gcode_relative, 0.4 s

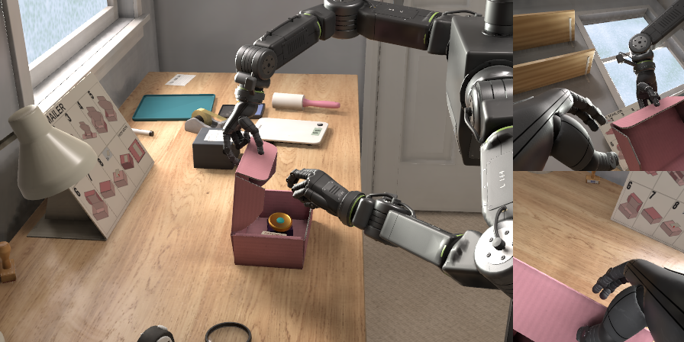R 543 -29 947, -44 35 -83, 88 -2 -47, 44, tips 12 11 105, 20 68 105, 5 68 105, -8 34 55, -18 33 50. L 413 150 953, 65 -56 -52, -56 11 -82, 36, tips 13 -15 104, 20 -63 106, 5 -63 105, -8 -34 56, -18 -33 50. Base. Camera 306 1399 1590, 14 -89 -43, -99 -14 -2

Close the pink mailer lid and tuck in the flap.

T1 G91 G1 X0.0 Y0.0 Z0.0 A0.0 B0.0 C0.0 S26.2
T1 M100 (thumb) 2.0 -0.7 0.6
T1 M100 (index) 0.0 -4.5 0.0
T1 M100 (middle) 0.0 -3.1 0.3
T1 M100 (ring) 0.0 0.1 -3.6
T2 G91 G1 X24.1 Y3.3 Z-6.5 A4.2 B9.1 C-2.5 S23.0
T2 M100 (thumb) -0.6 -5.0 -0.7
T2 M100 (index) 0.6 8.3 0.0
T2 M100 (middle) 0.0 7.2 0.0
